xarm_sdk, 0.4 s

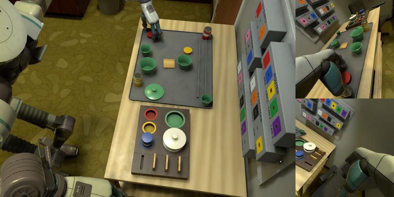R 576 -395 321, 0 0 -100, 100 0 0, 119, tips 21 -14 152, 30 130 154, 6 130 155. L 602 578 37, 0 0 -100, -70 71 0, 69, tips 21 -13 153, 34 -102 155, 9 -102 155. Base. Camera 727 -524 1060, -7 54 -84, 99 12 -1
right.set_servo_cartesian([575.5, -395.3, 321.0, 180.0, 0.0, 90.0])
right.set_gripper_position(850)
right.move_thumb(21.3, -13.5, 151.9)
right.move_index(30.0, 129.6, 153.6)
right.move_middle(5.7, 130.2, 154.5)
left.set_servo_cartesian([601.6, 577.8, 36.8, -179.8, 0.1, -135.6])
left.set_gripper_position(493)
left.move_thumb(21.2, -12.9, 153.5)
left.move_index(33.9, -102.4, 155.1)
left.move_middle(8.7, -102.2, 154.6)
base.move(0.0, 0.0, 0.0)

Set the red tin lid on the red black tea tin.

right.set_servo_cartesian([575.8, -395.1, 320.8, 180.0, 0.0, 90.0])
left.set_servo_cartesian([604.5, 578.1, 24.3, -180.1, -0.3, -135.6])
left.set_gripper_position(390)
left.move_thumb(21.4, -20.4, 153.5)
left.move_index(33.9, -94.3, 155.1)
left.move_middle(8.6, -93.4, 154.7)
base.move(0.0, 0.2, 0.0)
